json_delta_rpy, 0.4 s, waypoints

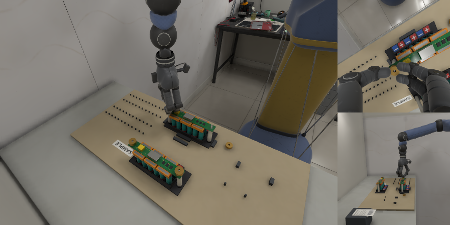R 715 -562 104, 0 1 -100, 67 74 0, 12, tips 0 -18 158, 15 16 161, -15 17 161. Base. Camera 1147 -312 529, -64 -37 -67, -46 88 -5

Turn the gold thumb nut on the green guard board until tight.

{"arm": {"position": {"x": -0.9, "y": 1.9, "z": -0.9}, "rotation": {"roll": -0.1, "pitch": 0.0, "yaw": -44.4}, "grip": 0.00, "thumb": {"thumb_x": 0.0, "thumb_y": 4.0, "thumb_z": -1.5}, "index": {"index_x": 0.0, "index_y": -5.1, "index_z": -2.4}, "middle": {"middle_x": 0.0, "middle_y": -6.2, "middle_z": -2.9}}}
